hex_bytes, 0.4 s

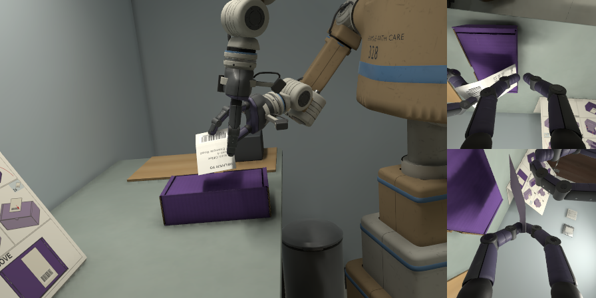R -39 180 882, -82 20 -54, 0 -94 -35, 0, tips 0 -5 145, 0 6 146. L -6 189 781, -21 98 0, 0 0 -100, 5, tips 0 11 146, 0 -10 146. Base. Camera 344, -3 24 97, 99 11 0

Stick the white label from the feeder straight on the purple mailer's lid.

7FA8007F7800800800FFE8008008008008008008037F77FA800800800F5E8008008008008008008CF8D871B
